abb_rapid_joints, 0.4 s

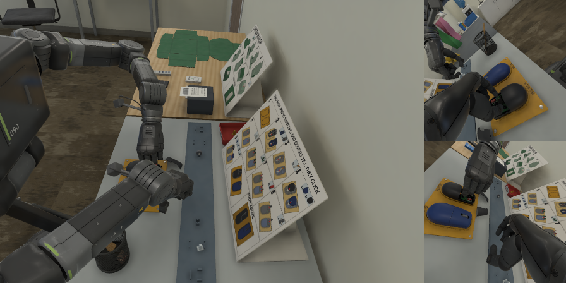R joints 89 49 -92 106 94 -48 -15, 467 -115 878, 0 0 -100, 38 93 0, 13, tips 17 27 107, 17 67 107, 6 43 74, -10 41 65, -21 39 59. L joints 72 44 -79 115 88 -57 -25, 376 54 845, 0 -2 -100, 0 100 -2, 10, tips 15 -29 124, 15 -64 126, 7 -44 74, -10 -40 66, -21 -39 59. Torso joints 249. Base. Camera 525 -576 1493, 6 76 -65, 100 -2 7
T_ROB_R: MoveAbsJ [89.2,49.5,-92.4,106.1,93.8,-48.3,-14.7], vmax, fine, tool0;
T_ROB_R: g_MoveTo 13.1;
T_ROB_R: Set_thumb [16.9,27.0,106.6];
T_ROB_R: Set_index [17.3,67.0,107.5];
T_ROB_R: Set_middle [6.5,43.3,73.9];
T_ROB_R: Set_ring [-9.9,40.8,65.5];
T_ROB_R: Set_little [-21.3,38.8,59.2];
T_ROB_L: MoveAbsJ [71.6,44.2,-78.7,115.4,87.9,-57.1,-24.8], vmax, fine, tool0;
T_ROB_L: g_MoveTo 10.4;
T_ROB_L: Set_thumb [14.8,-28.6,124.3];
T_ROB_L: Set_index [15.4,-64.2,125.7];
T_ROB_L: Set_middle [6.5,-43.9,74.3];
T_ROB_L: Set_ring [-9.6,-40.0,66.0];
T_ROB_L: Set_little [-21.4,-38.9,59.4];
Set_torso [248.9];
Set_base [0.0,0.0,0.0];

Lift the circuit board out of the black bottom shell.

T_ROB_R: g_MoveTo 13.0;
T_ROB_R: Set_thumb [17.4,27.4,106.6];
T_ROB_R: Set_index [17.0,66.7,107.3];
T_ROB_R: Set_middle [6.5,43.4,74.1];
T_ROB_R: Set_ring [-9.9,40.8,65.6];
T_ROB_R: Set_little [-21.1,38.8,58.9];
T_ROB_L: MoveAbsJ [70.5,44.1,-79.1,114.7,87.2,-56.4,-25.0], vmax, fine, tool0;
T_ROB_L: g_MoveTo 10.6;
T_ROB_L: Set_thumb [15.0,-29.2,124.3];
T_ROB_L: Set_index [15.3,-64.5,125.7];
T_ROB_L: Set_middle [6.1,-43.9,73.8];
T_ROB_L: Set_ring [-9.7,-39.9,65.9];
T_ROB_L: Set_little [-21.1,-39.4,59.1];
Set_base [-0.1,0.1,0.0];
